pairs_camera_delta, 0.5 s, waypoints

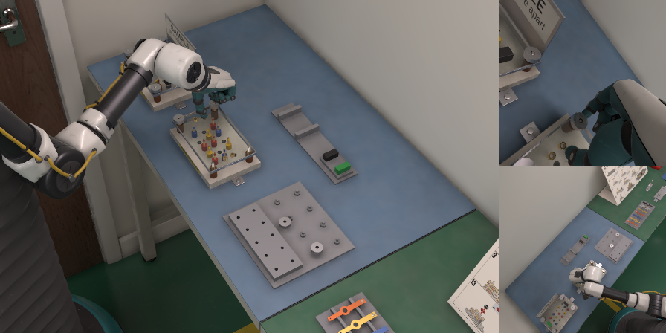R -86 -132 1590, 1 67 74, 56 -61 55, 24, tips 15 23 124, 13 80 126, 6 44 74, -10 40 66, -21 39 60. Base. Camera 1145, -1 -68 -74

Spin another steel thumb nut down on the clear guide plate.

position x=+1 y=+11 z=-9 rotation rx=-0.3 ry=+0.2 rz=+0.1 grip=-17 thumb thumb_x=+0 thumb_y=+0 thumb_z=+0 index index_x=+2 index_y=-16 index_z=-2 middle middle_x=+0 middle_y=+0 middle_z=+0 ring ring_x=+0 ring_y=+0 ring_z=+0 little little_x=+0 little_y=+0 little_z=+0 | base forward=+0 left=+0 turn_left=+0.0
